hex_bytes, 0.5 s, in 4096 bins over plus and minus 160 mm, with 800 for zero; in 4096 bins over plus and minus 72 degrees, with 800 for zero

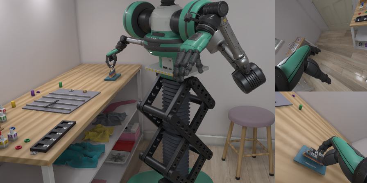R -211 478 2097, -4 100 2, -97 -4 23, 9, tips 14 35 124, 23 59 125, 6 59 126, -10 43 56, -22 42 51. L 158 243 916, 0 100 0, 79 0 62, 96, tips 15 12 123, 21 -106 124, 4 -106 125, -13 -107 122, -28 -104 102. Base. Camera 576, -1 31 95, 100 4 0

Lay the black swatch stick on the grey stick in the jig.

8077FE8A78008027F2FFF800800800800800800800800800800800800800800800800800800800800800000800800800800800800800800800800800800800800800800800800
